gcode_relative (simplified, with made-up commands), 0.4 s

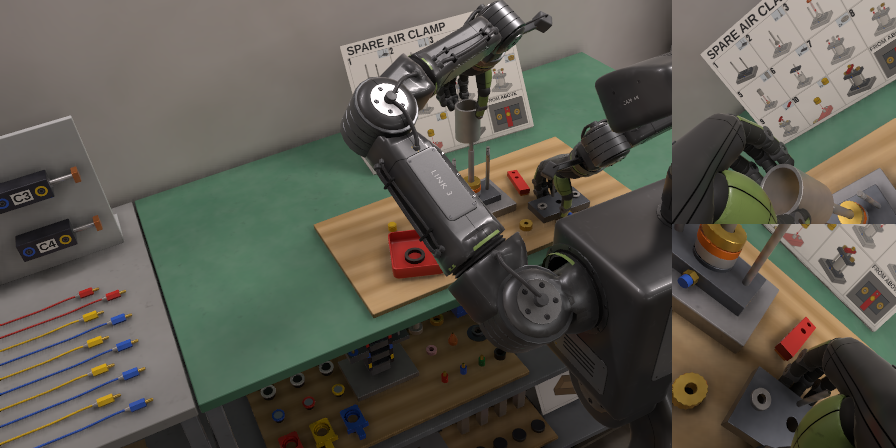R 435 -136 29, 1 -1 -100, 100 2 1, 52, tips 16 13 125, 20 80 125, 4 80 125, -13 79 121, -28 74 109. L 525 2 256, -1 -1 -100, -100 -3 1, 38, tips 17 -23 124, 22 -75 125, 4 -77 125, -13 -70 121, -28 -72 109. Base. Camera -442 588 910, 75 -22 -63, -38 -92 -12

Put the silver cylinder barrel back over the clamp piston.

T1 G91 G1 X0.2 Y0.4 Z-0.1 A0.0 B0.0 C0.0 S37.0
T1 M100 (thumb) -1.2 -0.2 -0.8
T2 G91 G1 X0.3 Y-2.9 Z-59.8 A0.0 B0.0 C0.0 S23.5
T2 M100 (thumb) -1.4 0.1 0.5
